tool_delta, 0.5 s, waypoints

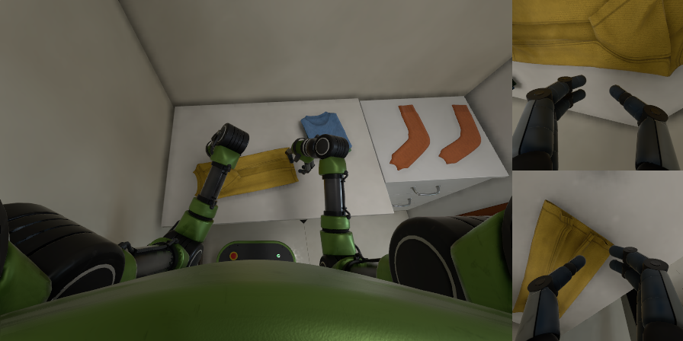R 162 776 369, -1 100 2, 76 3 -65, 33, tips 0 -26 146, 12 24 147, -12 24 147. L -110 759 405, 12 93 34, -98 16 -9, 33, tips 0 26 145, 12 -24 146, -12 -24 147. Base. Camera 1657, 0 91 40, 100 0 0

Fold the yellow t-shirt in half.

R496512510502500468501t500500500i500500500m500500500 L462446526518487434501t500500500i500501500m500500500
